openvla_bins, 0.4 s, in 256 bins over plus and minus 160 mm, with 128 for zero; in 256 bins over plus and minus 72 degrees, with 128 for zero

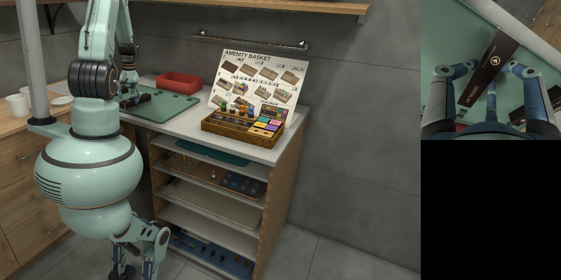R -388 -194 1374, -6 91 42, -87 -25 43, 39, tips 0 -33 147, 20 14 145, -20 14 145. Base. Camera 1390, 2 -87 -50

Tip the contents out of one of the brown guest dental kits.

128 131 129 128 128 128 42 128 128 128 128 128 128 128 128 128 128 128 128
